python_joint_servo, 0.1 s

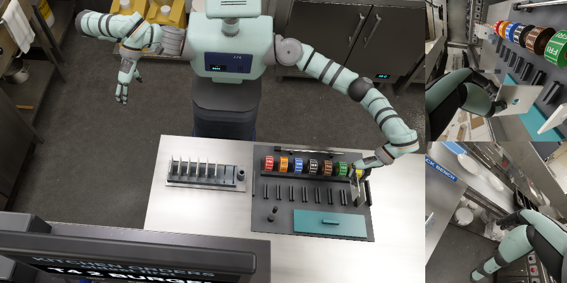R joints 131 95 -75 118 -131 131 -157, 396 -299 363, 0 0 -100, 92 -39 0, 81, tips 13 -10 103, 18 89 104, 3 90 105. L joints 54 75 -17 62 145 -103 -71, 567 467 156, 52 0 -85, 1 100 0, 0, tips 13 -32 104, 20 -44 106, 6 -45 105. Torso joints 231. Base. Camera 1071 10 1249, -50 -4 -87, -8 100 0
right.servo_j([2.295, 1.656, -1.307, 2.053, -2.283, 2.283, -2.738])
right.gripper.move(0.081)
right.move_thumb(0.013, -0.010, 0.103)
right.move_index(0.018, 0.089, 0.104)
right.move_middle(0.003, 0.090, 0.105)
left.servo_j([0.940, 1.311, -0.305, 1.082, 2.527, -1.802, -1.245])
left.gripper.move(0.000)
left.move_thumb(0.013, -0.032, 0.104)
left.move_index(0.020, -0.044, 0.106)
left.move_middle(0.006, -0.045, 0.105)
torso.move(0.231)
base.move(0.000, 0.000, 0.000)

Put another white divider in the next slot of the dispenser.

left.servo_j([1.002, 1.335, -0.321, 1.137, 2.547, -1.824, -1.140])
left.move_thumb(0.014, -0.043, 0.100)
left.move_index(0.018, -0.038, 0.103)
left.move_middle(0.005, -0.041, 0.103)
